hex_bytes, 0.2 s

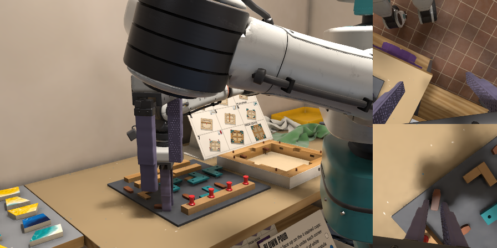R -59 436 942, 0 100 0, 11 0 99, 24. L -43 217 608, 0 100 0, -26 0 -97, 128. Base. Camera 458, 0 23 97, 100 2 0

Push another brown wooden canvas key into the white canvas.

800800800800800800FF2800800800800800800000800800800
